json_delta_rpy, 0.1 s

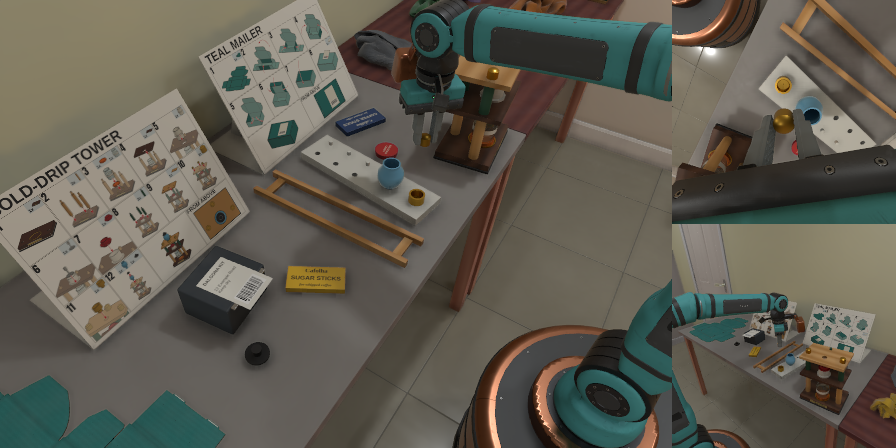R 578 -49 194, 0 1 -100, 64 76 1, 23. Camera 210 736 821, 42 -55 -72, -80 -60 0

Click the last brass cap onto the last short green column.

{"arm": {"position": {"x": 3.6, "y": -20.0, "z": 13.0}, "grip": 0.00}}
